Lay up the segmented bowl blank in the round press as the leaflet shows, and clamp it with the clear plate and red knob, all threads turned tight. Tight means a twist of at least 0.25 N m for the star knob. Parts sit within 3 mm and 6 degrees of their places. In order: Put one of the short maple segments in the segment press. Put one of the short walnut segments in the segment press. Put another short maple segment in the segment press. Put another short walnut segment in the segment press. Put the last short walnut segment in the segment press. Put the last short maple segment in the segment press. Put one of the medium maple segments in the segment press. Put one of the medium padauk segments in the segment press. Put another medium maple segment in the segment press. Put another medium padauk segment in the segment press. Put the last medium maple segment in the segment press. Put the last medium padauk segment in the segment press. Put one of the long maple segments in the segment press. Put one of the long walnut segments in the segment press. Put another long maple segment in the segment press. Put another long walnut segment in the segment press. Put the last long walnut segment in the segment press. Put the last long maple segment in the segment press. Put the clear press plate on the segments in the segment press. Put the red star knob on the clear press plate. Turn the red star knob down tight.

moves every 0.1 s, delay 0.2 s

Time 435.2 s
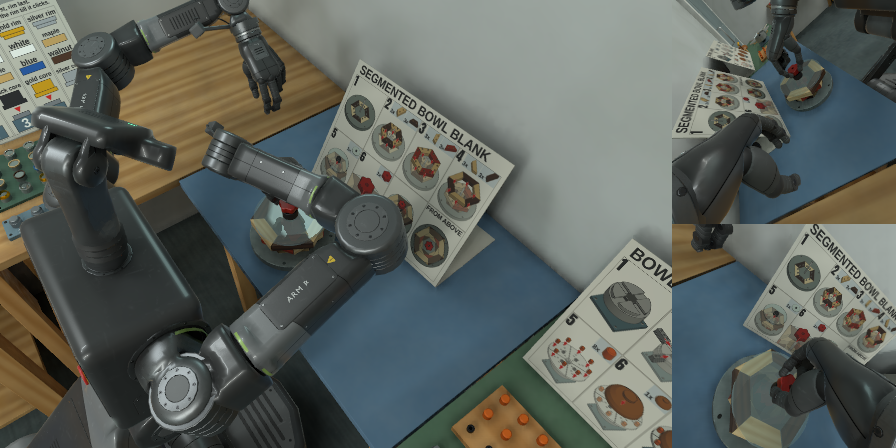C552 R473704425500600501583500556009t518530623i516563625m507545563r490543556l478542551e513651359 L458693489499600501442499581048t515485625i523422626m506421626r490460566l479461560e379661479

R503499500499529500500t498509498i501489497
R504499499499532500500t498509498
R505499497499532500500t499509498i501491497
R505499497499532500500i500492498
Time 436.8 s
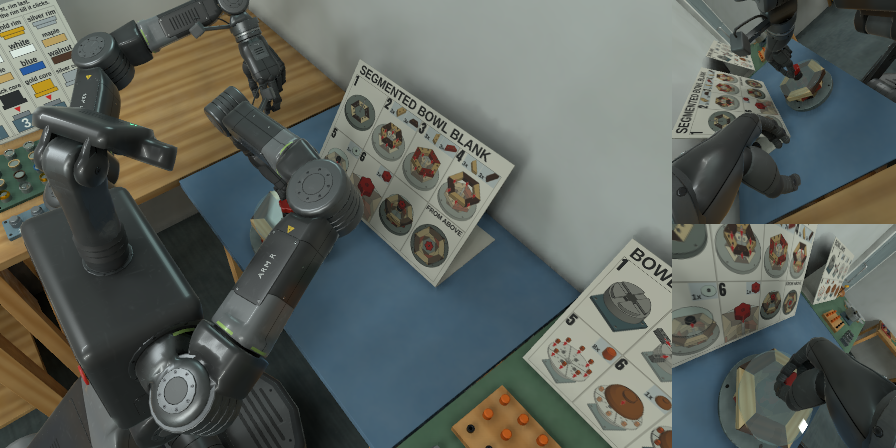C552 R476704427501600501590500456000t516540622i517552623m507545563r490543556l478541551e496648373 L458693489499600501442499581048t515485625i523422626m506421626r490460566l479461560e379661479

Ri498526502r500499504l500499506
Ri499513500m499500506
Ri500502500r500500502l500500502
Rm500500504r500500502
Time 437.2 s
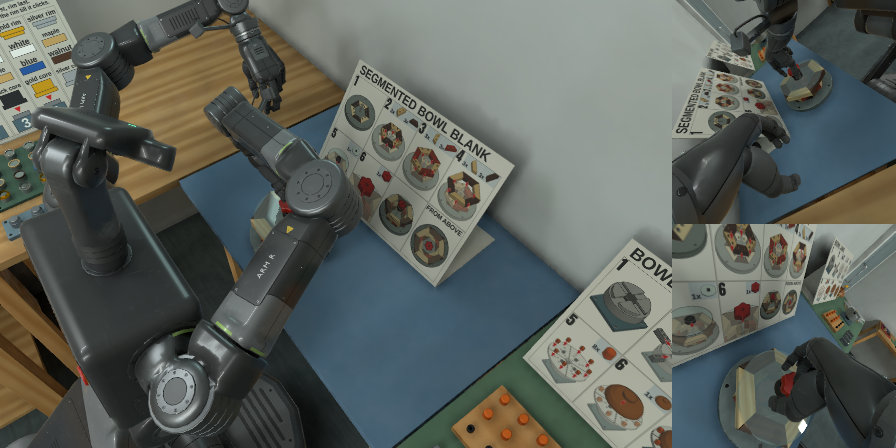C552 R476704427501600501590500456029t515517625i515579625m507544570r490541562l479539558e496648373 L458693489499600501442499581048t515485625i523422626m506421626r490460566l479461560e379661479

Ri500497500r500500502
Rr500500502
hold
Rr500499501
Rr500499501
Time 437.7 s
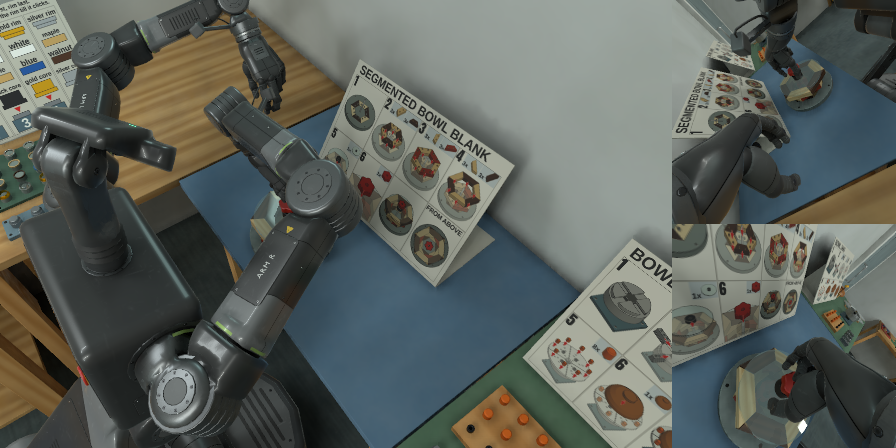C552 R476704427500600501590500456030t515516625i515578625m507544574r490541565l479539560e496648373 L458693489499600501442499581048t515485625i523422626m506421626r490460566l479461560e379661479

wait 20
R500499498500494500500
R500499498500483500500
R500499499500474500500
R500498499500471500500
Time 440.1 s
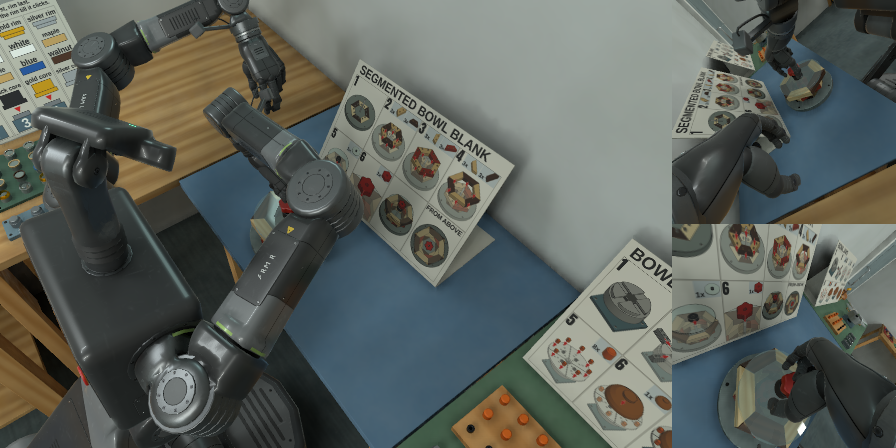C552 R476705427500600500592500461030t515516625i515578625m507544574r490540566l479539560e496648373 L458693489499600501442499581048t515485625i523422626m506421626r490460566l479461560e379661479

R500498498501471500500
R500499498501471500500
R499499498500471500500
R499499499500471500500
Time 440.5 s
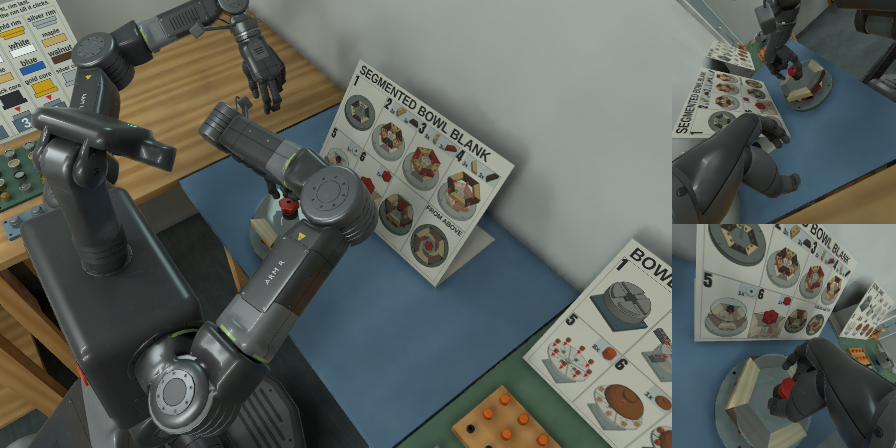C552 R476704427500600501600500502030t515516625i515578625m507544575r490540566l479539560e502646368 L458693489499600501442499581048t515485625i523422626m506421626r490460566l479461560e379661479

R500499499500472500500
R500499499500472500500
R500499499500471501500
R500499498500471501500
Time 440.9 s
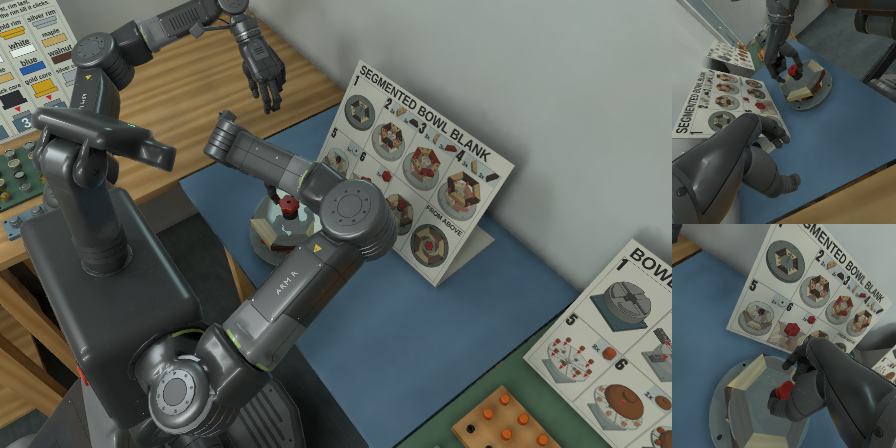C552 R476705427500600500591500543030t515516625i515578625m507544575r490540566l479539560e509645362 L458693489499600501442499581048t515485625i523422626m506421626r490460566l479461560e379661479

R500499497501471500500
R501499497501472500500t495501499
R502499497500472500500t492500499
R501499498500510500500t489500499
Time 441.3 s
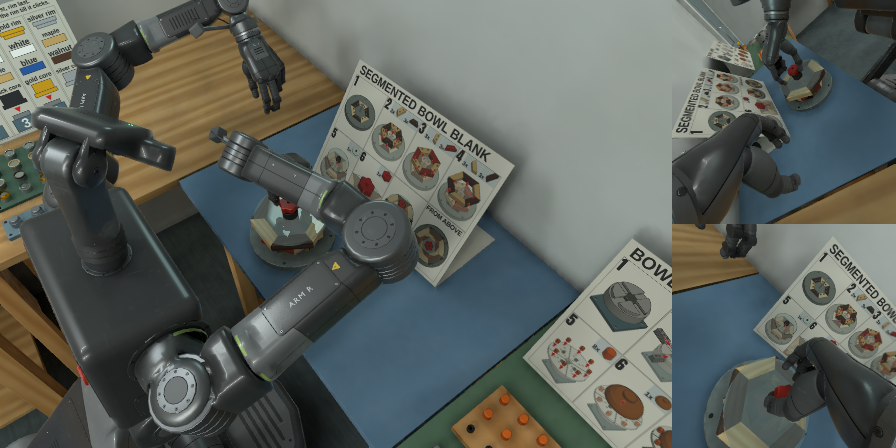C552 R475704427499600501565500576030t522516625i515578625m507544575r490540566l479539560e516648354 L457693489499600501441499581048t515485625i523422626m506421626r490460566l479461560e379661479

Rt486499500
Rt485499499
hold
Rt489500499
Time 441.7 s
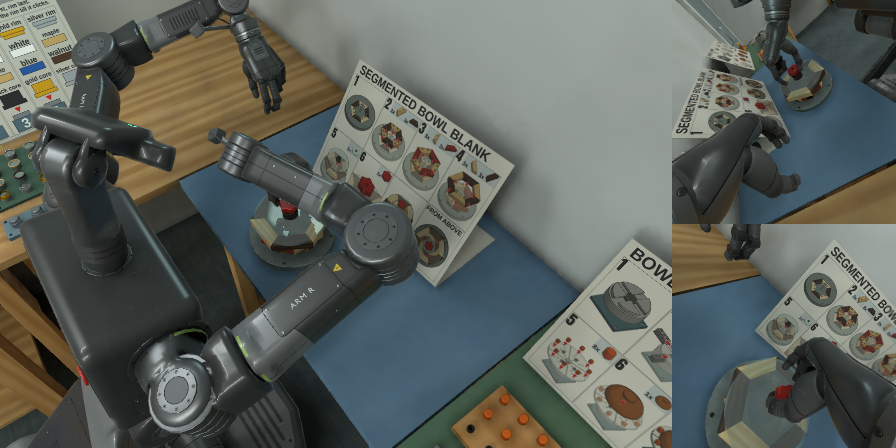C552 R475704427499600501568500574030t518516624i515578625m507544575r490540566l479539560e517649354 L457693489499600501442499581048t515485625i523422626m506421626r490460566l479461560e379661479

R502499497500505500500e496495503
R502499497500512500500t488501499
R502499497499518500500
R502500497499520500500t491503499
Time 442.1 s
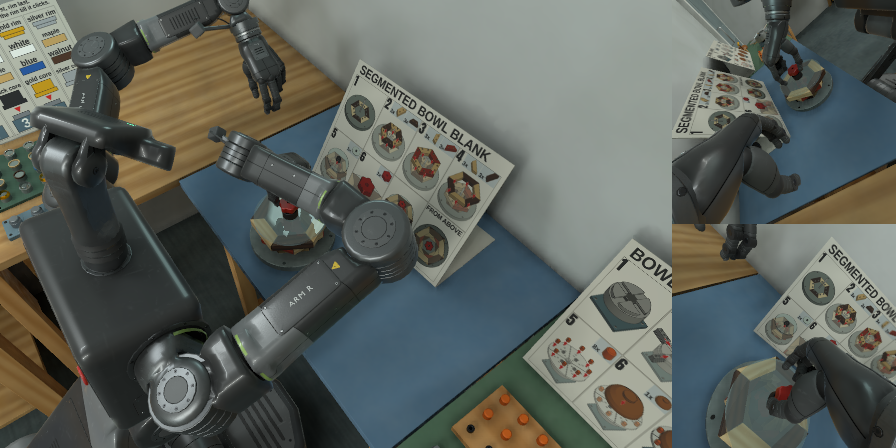C552 R475704428499600501571500570031t516514624i515578625m507544575r490540566l479539560e516648354 L458693489499600501442499581048t515485625i523422626m506421626r490460566l479461560e379660479

R502499498500521500500
R501499498500521500500t496504500
R501499498500516499500t498504500
Rt501505500
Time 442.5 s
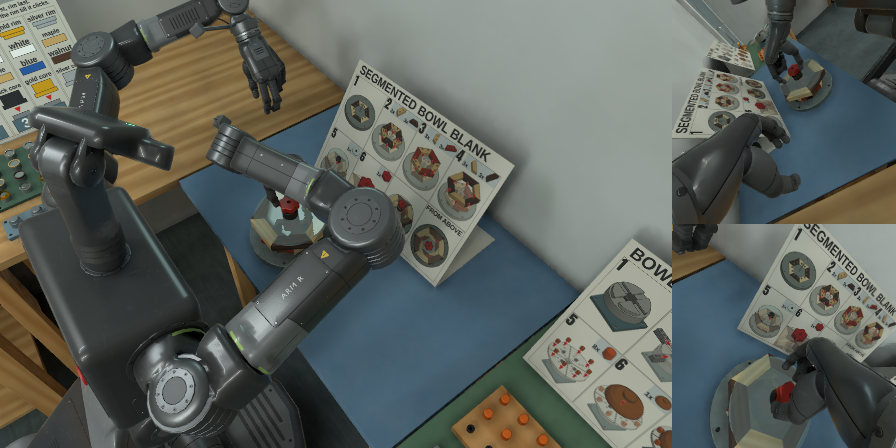C552 R475704427499600501588500547033t508513624i515578625m507544575r490540566l479539560e511647359 L458693489499600501442499581048t515485625i523422626m506421626r490460566l479461560e379660479

R500499499500502500500t503505500
Rt504505500
Rt505504500
Rt504500500i500495500
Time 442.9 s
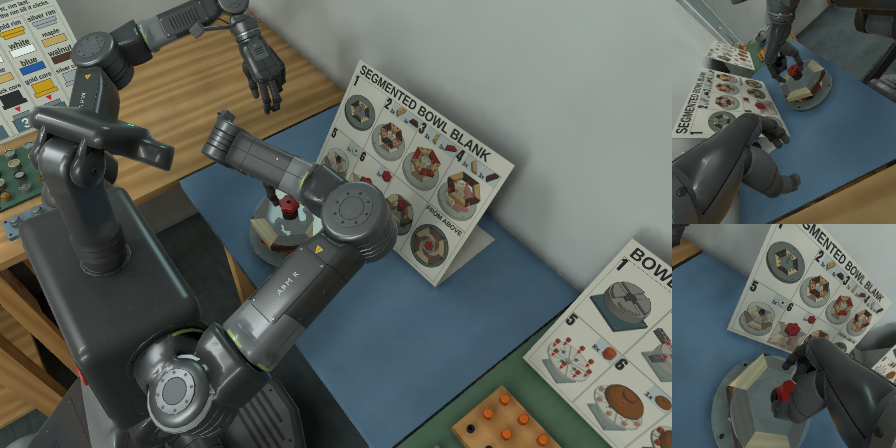C552 R476704427500600501593500538031t508515624i515578625m507544575r490540566l479539560e509647362 L458693489499600501442499581048t515485625i523422626m506421626r490460566l479461560e379660479

Rt503498500
Rt502498500i500495500
Ri500495500
Ri500495500
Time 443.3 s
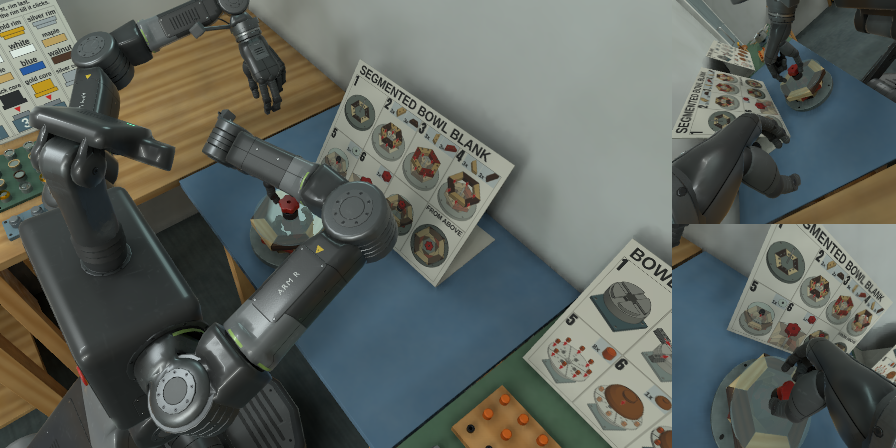C552 R476704427500600501593500538028t514516624i515574625m507544574r490540566l479539560e509647362 L458693489499600501442499581048t515485625i523422626m506421626r490460566l479461560e379660479

Ri500495500
Ri500495500
Ri500495500
Ri500495500
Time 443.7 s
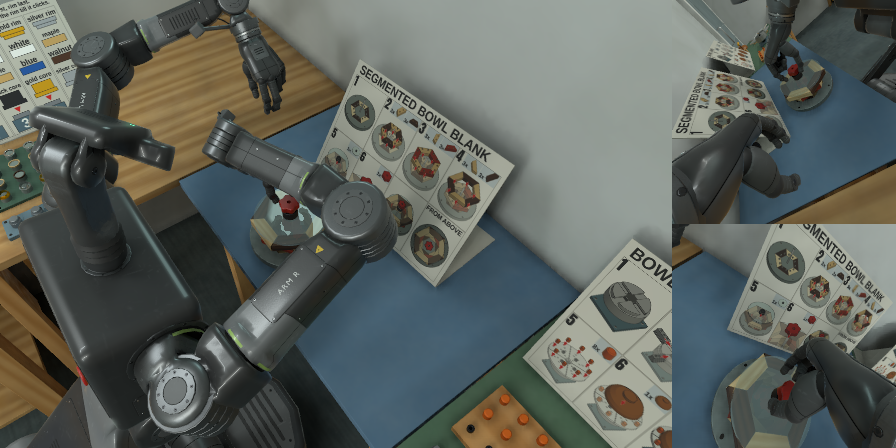C552 R476704427500600501593500538026t515515624i515569625m507544574r490540566l479539560e509647362 L458693489499600501442499581048t515485625i523422626m506421626r490460566l479461560e379660479

Ri500495500
Ri500495500
Ri500495500
Ri500495500
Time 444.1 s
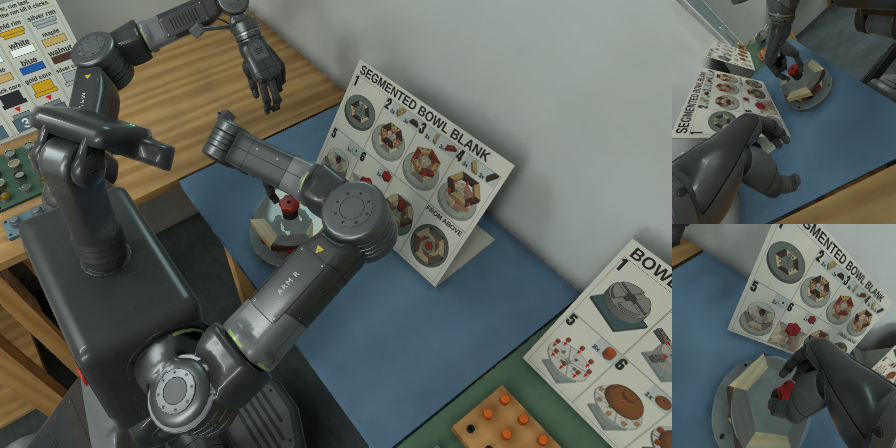C552 R476704427500600501593500538023t515515624i515563625m507544575r490540566l479539560e509647362 L458693489499600501442499581048t515485625i523422626m506421626r490460566l479461560e379660479

Ri500495500
Ri501494500
Ri501494500
Rt500505500i500497499
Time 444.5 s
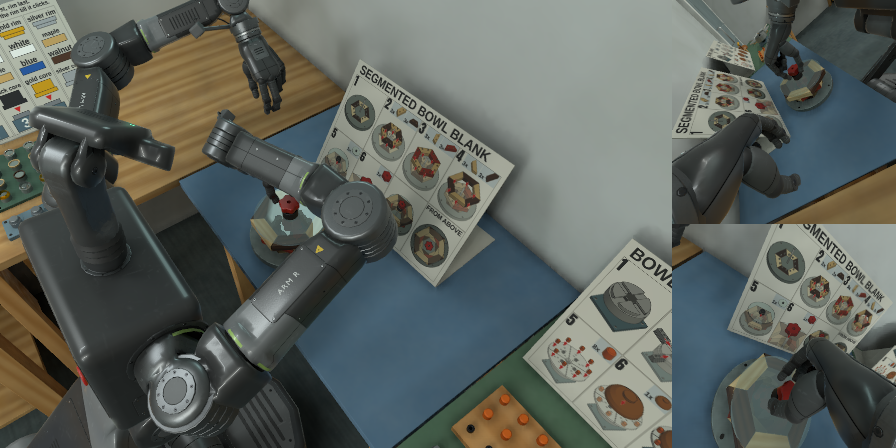C552 R476704427500600501593500538019t515515624i516556626m507544575r490540566l479539560e509647362 L458693489499600501442499581048t515485625i523422626m506421626r490460566l479461560e379660479

Rt501511499i501493497m500500498r500500499l500500498
Rt500507500i500499500m499500500r499500500l500500499
Rt500506501r499500500
Rt500502500i500501500
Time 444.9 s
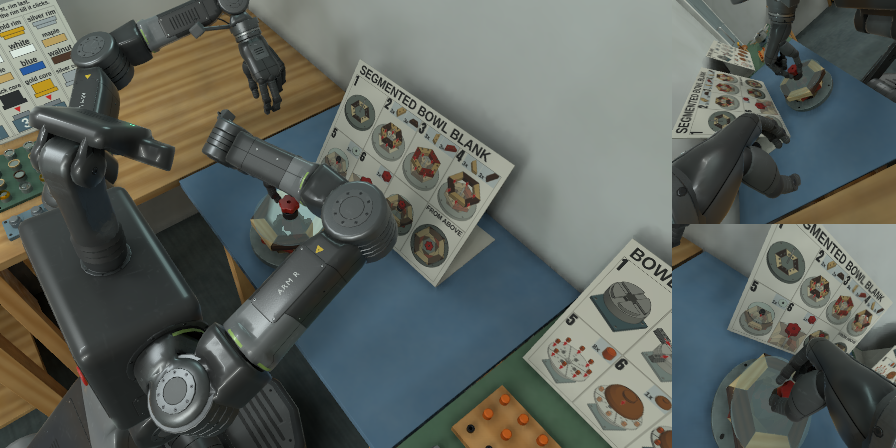C552 R476704427500600501593500538009t515522624i517549624m506544574r490540566l479539559e509647362 L458693489499600501442499581048t515485625i523422626m506421626r490460566l479461560e379660479

Rt500507499i501495498m500500498r500501498l500500499
Rt500505498i501497498m501500497r501500497l501500497
Rt500507499i501496499m501500497
Rt499506499m500500497r500500497l501501497
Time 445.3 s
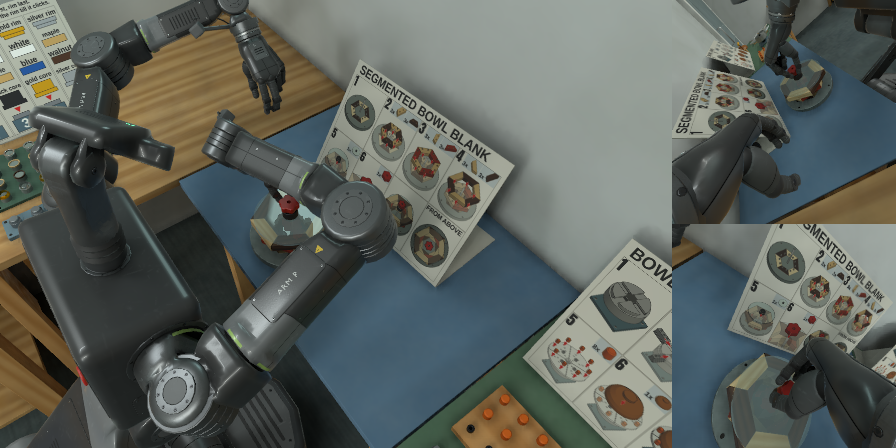C552 R475704427500600501593500538006t516524624i517548624m506544573r490540565l478539558e509647362 L457693489499600501442499581048t515485625i523422626m506421626r490460566l479461560e379660479

Rt499507499i500496499m500500497r500500497
Rt499508498i500495498m500500497r500500497l500500498
R500499498t499509498i501495498m500500497r500500497l500500498
Rt499509498i501495498m500500497l500500498
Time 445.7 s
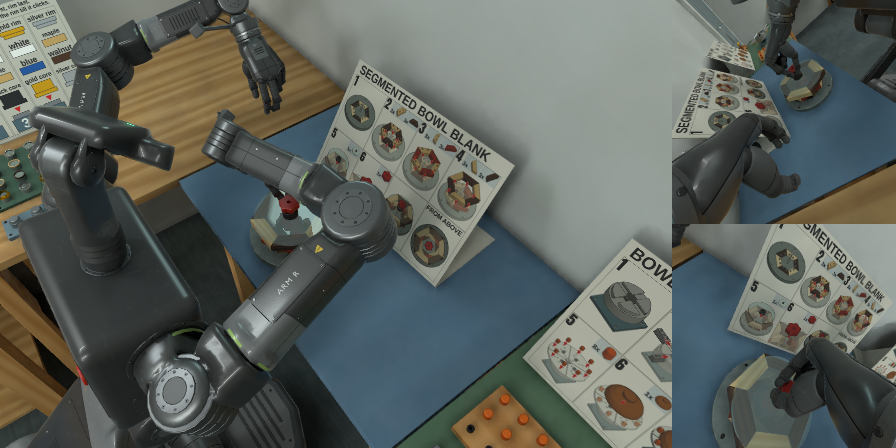C552 R475704427500600501593500538000t517529624i518544623m506544569r490540561l479540555e509647362 L457693489499600501442499581048t515485625i523422626m506421626r490460566l479461560e379660479

Rt499510498i501495498m500500497r500501498l500501498
Rt499512498m500500497r500501498
R500499498l500501499
Rt499512497m500501498r500501499l500501499
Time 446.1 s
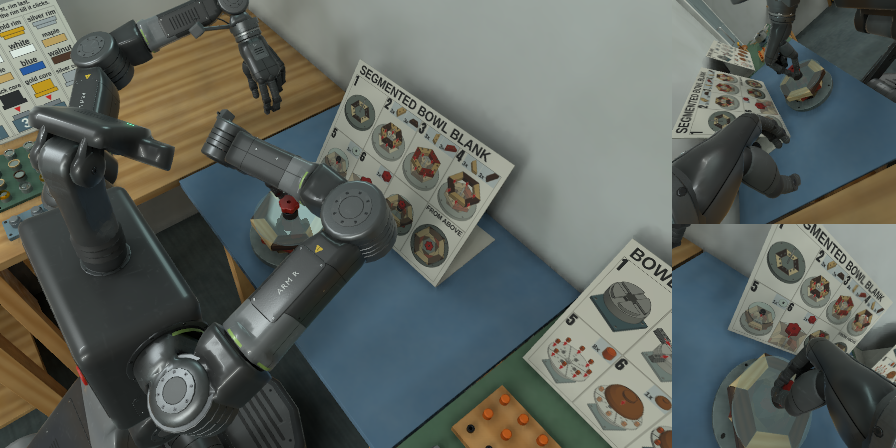C552 R475704427500600501593500538000t517531623i518543623m506544566r490540558l479540553e509647362 L457693489499600501442499581048t515485625i523422626m506421626r490460566l479461560e379660479

R500499499
Rr499501499
Rr499501499
R500499498
Rr500501499
hold
Ri501494497
hold
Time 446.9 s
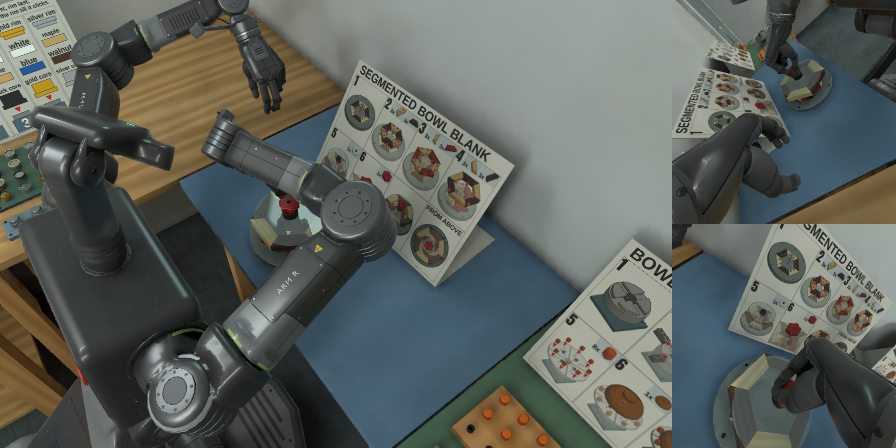C552 R475704427500600501593500538000t517533624i518543623m506545563r490542556l478542551e509647362 L458693489499600501442499581048t515485625i523422626m506421626r490460566l479461560e379660479

hold
R500499499
R500497501t499507498i500498499m500500501r500500501
R500495502t499494500i498515503m500499505r500498503l500499501
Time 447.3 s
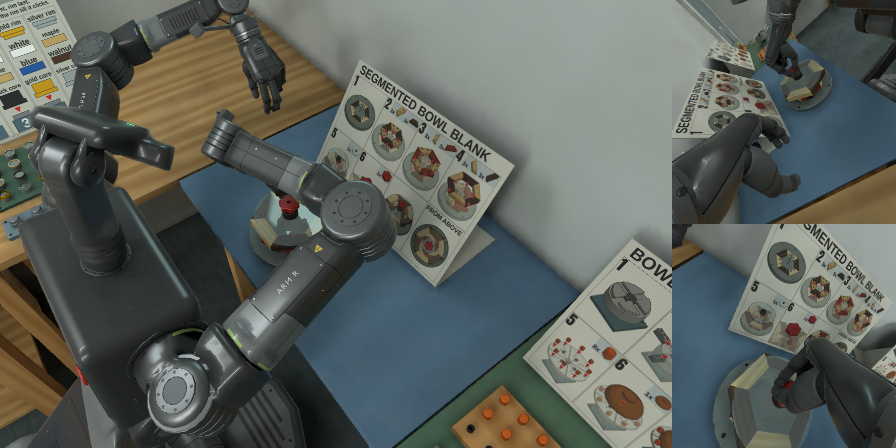C552 R475704427500600501593500538000t517533624i519544623m506545563r490543556l478542551e509647362 L457693489499600501442499581048t515485625i523422626m506421626r490460566l479461560e379660479

R500493502t498481501i497530503m500501507r500498506l501498505
R500491501t498478501i497531502m500499509r500499508l501498508
R500486500t499484500i498524499m500499507r500499507
R500482500500499500500i499512499
